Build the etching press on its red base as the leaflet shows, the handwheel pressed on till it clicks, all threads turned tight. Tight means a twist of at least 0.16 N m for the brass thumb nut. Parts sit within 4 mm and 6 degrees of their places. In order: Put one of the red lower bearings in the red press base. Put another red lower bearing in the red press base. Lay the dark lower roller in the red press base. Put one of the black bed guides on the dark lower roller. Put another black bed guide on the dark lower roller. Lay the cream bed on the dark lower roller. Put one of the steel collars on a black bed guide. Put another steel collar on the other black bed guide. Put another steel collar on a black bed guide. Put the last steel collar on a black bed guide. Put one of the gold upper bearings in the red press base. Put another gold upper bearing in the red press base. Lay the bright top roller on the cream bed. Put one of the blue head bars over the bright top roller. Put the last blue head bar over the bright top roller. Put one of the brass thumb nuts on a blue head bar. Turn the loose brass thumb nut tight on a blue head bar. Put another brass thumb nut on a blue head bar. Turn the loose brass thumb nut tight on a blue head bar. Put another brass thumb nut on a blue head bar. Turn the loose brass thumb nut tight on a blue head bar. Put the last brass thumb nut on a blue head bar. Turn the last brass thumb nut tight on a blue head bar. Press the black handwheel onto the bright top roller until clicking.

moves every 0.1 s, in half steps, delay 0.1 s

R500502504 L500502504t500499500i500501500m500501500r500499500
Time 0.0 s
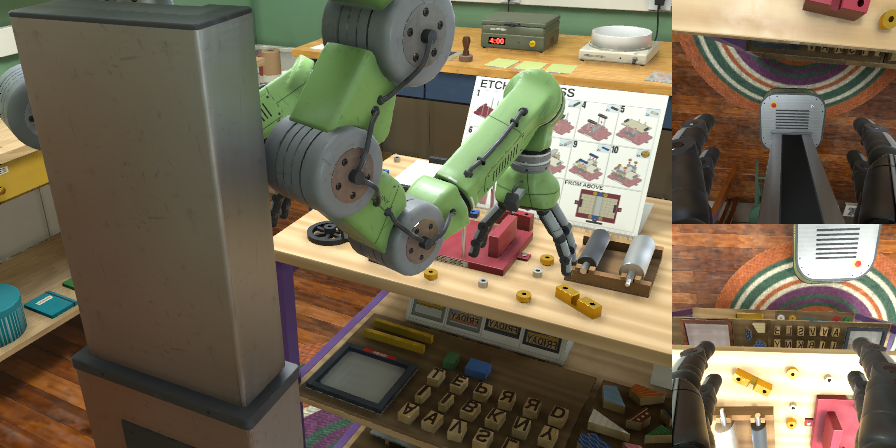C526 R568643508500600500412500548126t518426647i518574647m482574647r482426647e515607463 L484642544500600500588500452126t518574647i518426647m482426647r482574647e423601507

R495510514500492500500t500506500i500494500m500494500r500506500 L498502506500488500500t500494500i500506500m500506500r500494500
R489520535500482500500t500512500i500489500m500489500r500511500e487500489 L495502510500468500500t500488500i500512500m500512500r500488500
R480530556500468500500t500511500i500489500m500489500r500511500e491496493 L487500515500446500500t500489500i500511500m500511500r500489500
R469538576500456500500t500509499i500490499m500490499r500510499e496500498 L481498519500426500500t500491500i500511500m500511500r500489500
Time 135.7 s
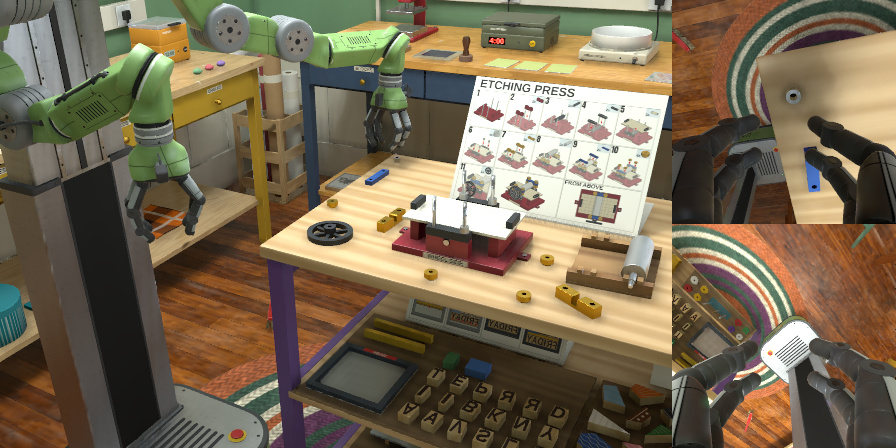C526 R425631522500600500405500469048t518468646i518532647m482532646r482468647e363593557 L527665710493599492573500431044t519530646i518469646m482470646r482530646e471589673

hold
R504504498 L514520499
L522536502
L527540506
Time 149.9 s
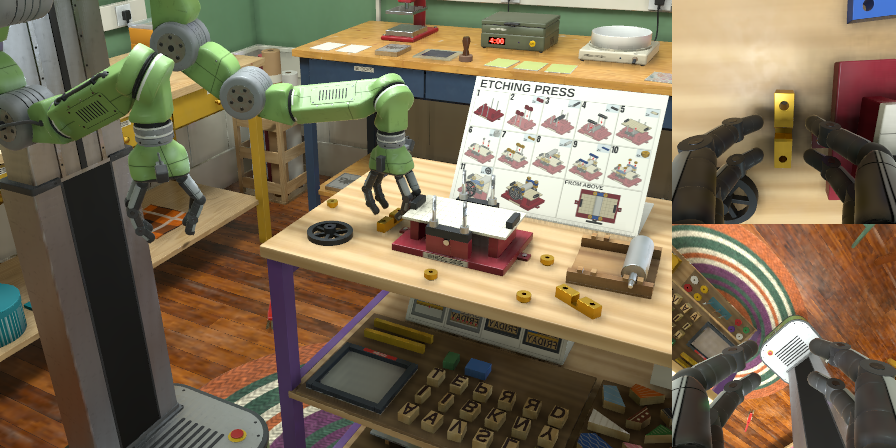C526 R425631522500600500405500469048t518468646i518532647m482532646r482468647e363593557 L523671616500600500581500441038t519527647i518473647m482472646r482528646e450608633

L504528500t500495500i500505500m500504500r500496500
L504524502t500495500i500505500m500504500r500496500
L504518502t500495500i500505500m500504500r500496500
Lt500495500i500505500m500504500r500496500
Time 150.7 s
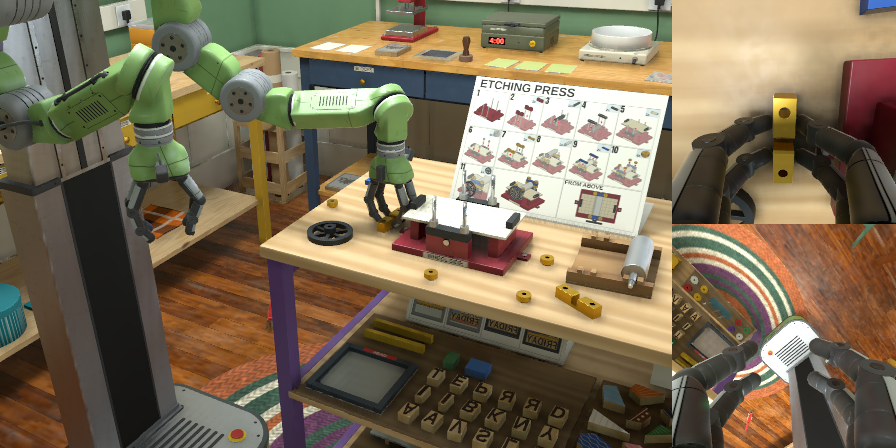C526 R425631522500600500405500469048t518468646i518532647m482532646r482468647e363593557 L523676617500600499581499441017t519516647i518483647m482482646r482518646e450609633

Li500500499m500505500r500495500
Lt500495498i500507497m500505498r500495498
Lt500481492i500527488m500523489r500476489
Lt500470484i500542475m500539476r500461476
Lt499465478i500547466m500545467r500454467
Lm500545468r500455468
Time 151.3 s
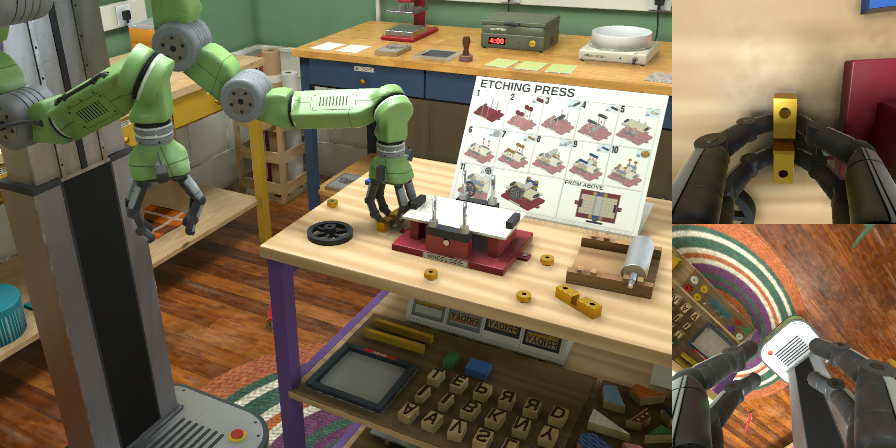C526 R425631522500600500405500469048t518468646i518532647m482532646r482468647e363593557 L523676617500600499581500441014t519515646i518485646m482485646r482515646e450610633

Li500546467
Lt500467479
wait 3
L504502500
hold
hold
L502496500
L502488500502498502500
L504470502
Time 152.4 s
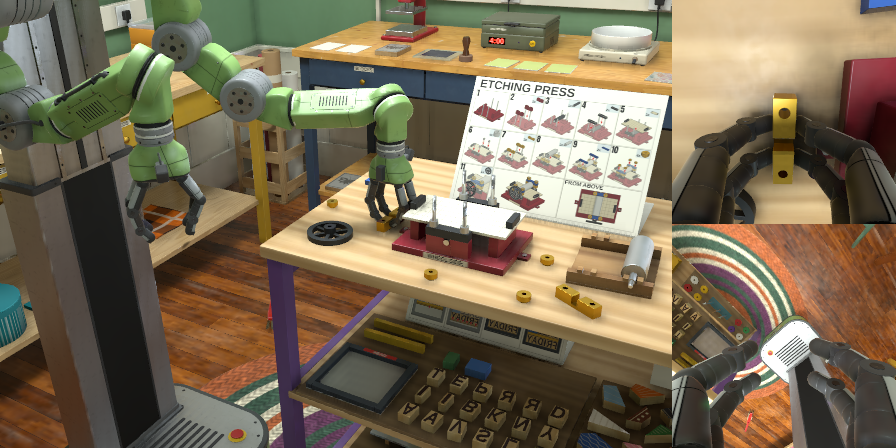C526 R425631522500600500405500469048t518468646i518532647m482532646r482468647e363593557 L523675616500600499581500441013t519514646i518485646m482485646r482514646e450609633

L506450502500500500500
L509430507500506500500
L513418513500514500500
L525408518500530502500
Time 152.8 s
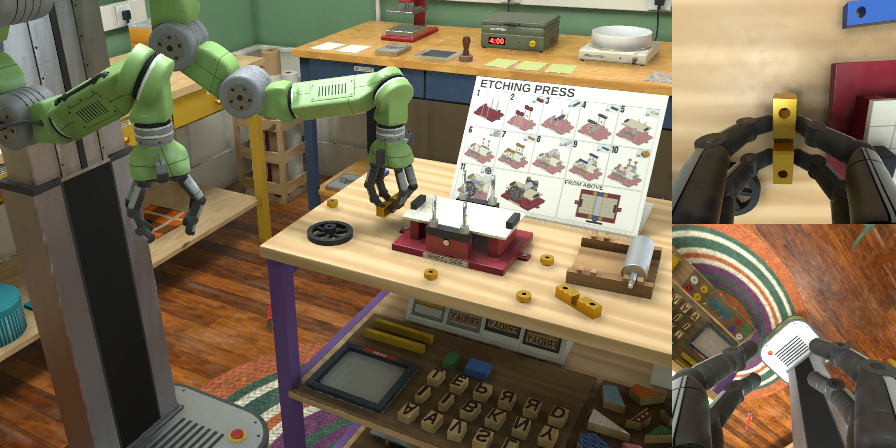C526 R425631522500600500405500469048t518468646i518532647m482532646r482468647e363593557 L523667617500600500581500441013t519514646i518485646m482485646r482514646e450607633

L537408511500548502500
L548430470500566502500
Re490500507 L553458424500578502500e546444465
L553474398500582502500
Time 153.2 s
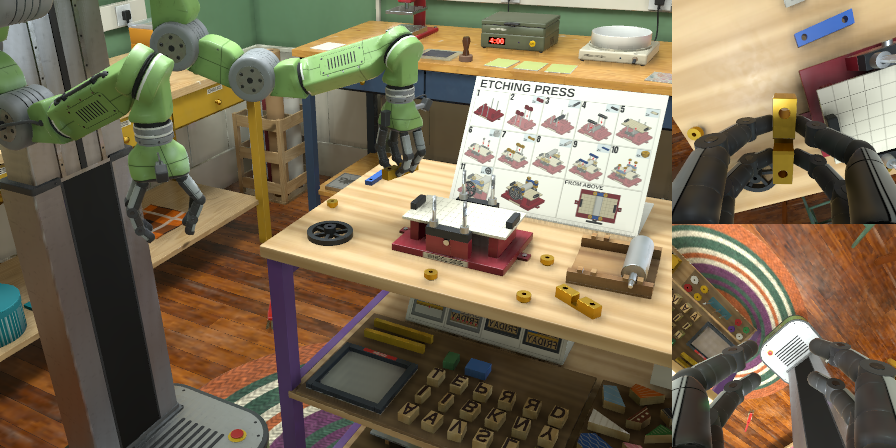C526 R425631522500600500405500469048t518468646i518532647m482532646r482468647e363593557 L530646617500600500556500417013t519514646i518485646m482485646r482514646e458597632

L552478392500580500500
L550482392500580500500
L549480396498580498500
L547480400496576498500
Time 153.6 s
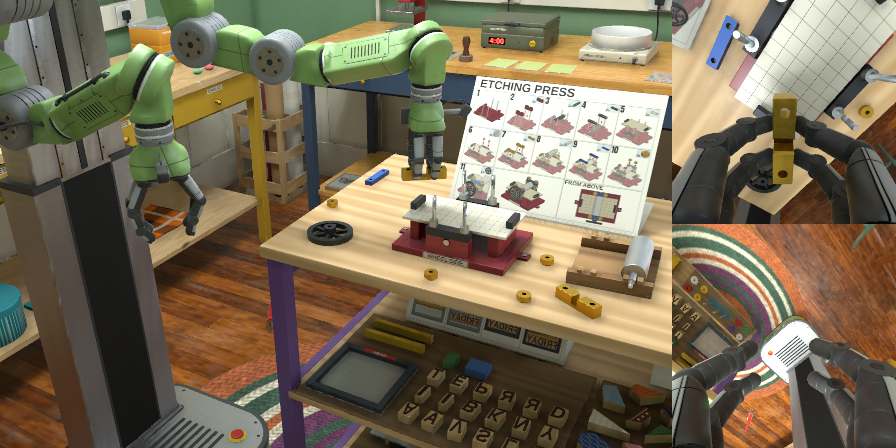C526 R425631521500600500405500469048t518468646i518532647m482532646r482468647e363594557 L540640594499600501499501400013t519514646i518485646m482485646r482514646e471586620

L544486411498568498500
L533502435498548498500
L521518462498528498500
L513518483
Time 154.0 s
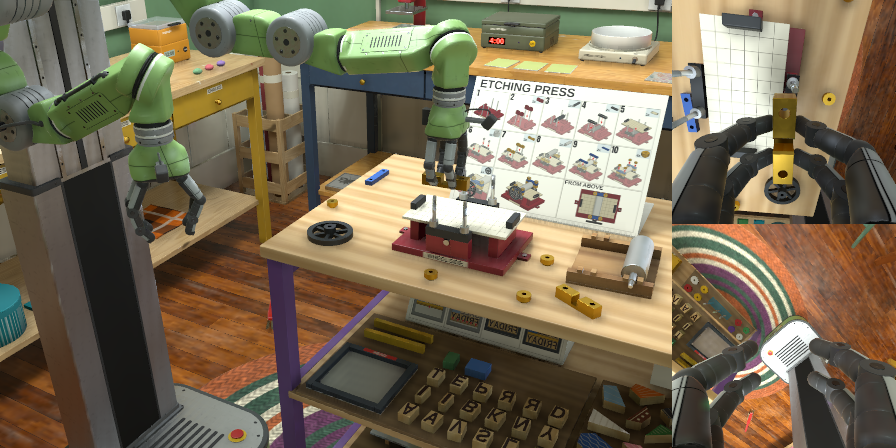C526 R425631522500600500405500469048t518468646i518532647m482532646r482468647e363594557 L547638576499600501452500412013t519514646i518485646m482485646r482514646e481575609

hold
hold
L506504502
L506506500
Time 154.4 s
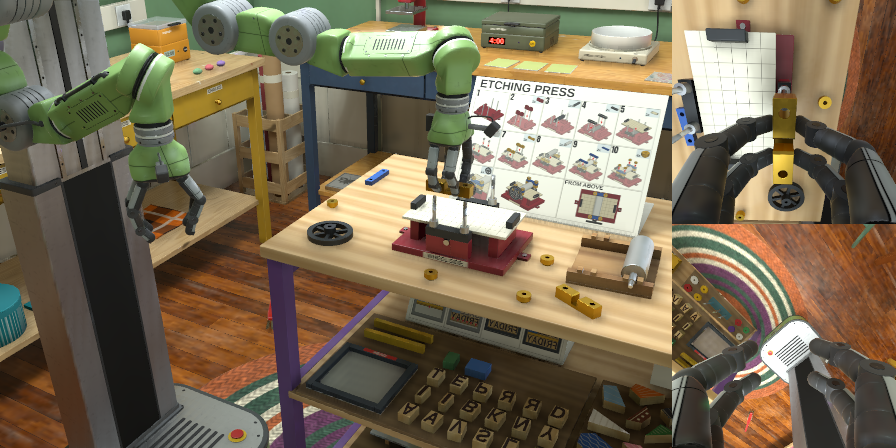C526 R425631522500600500405500469048t518468646i518532647m482532646r482468647e363594557 L548639573500600500448500415013t519514646i518485646m482485646r482514646e482575608

L508510497500502500500
L510512497
L510512499
L508514499
